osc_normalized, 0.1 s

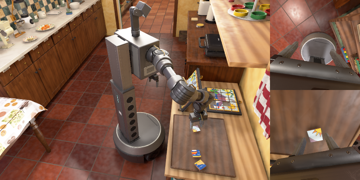R 124 -600 768, 0 0 -100, -92 40 0, 63. L 294 116 643, 0 0 -100, 0 -100 0, 110. Base. Camera -652 -1136 1826, 39 68 -63, 83 -55 -7

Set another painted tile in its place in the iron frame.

[0.002, 0.004, -0.033, 0.000, 0.000, 0.000, -0.15, 0.000, 0.000, 0.000, 0.000, 0.000, 0.000, -1.00, 0.000, 0.000, 0.000]
